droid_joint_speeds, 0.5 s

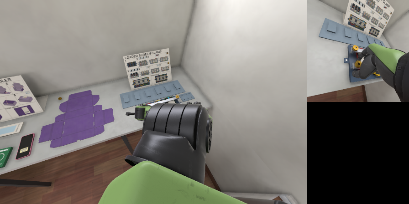R joints -24 40 106 -79 96, 304 -449 70, 1 3 -100, 20 -98 -2, 21, tips 16 25 124, 18 79 127, 6 43 74, -10 40 66. Torso joints 855. Base. Head -68 53. Camera 83 -70 802, 22 -56 -80, -93 -37 0

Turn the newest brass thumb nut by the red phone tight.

[-0.04, 0.07, -0.05, 0.06, 0.06, 0.83, 0.000, 0.000, 0.000, -0.001, 0.000, -0.002, 0.000, 0.000, 0.000, 0.000, 0.000, 0.000, 0.000, -0.001, 0.000, -0.005, 0.00, 0.00]
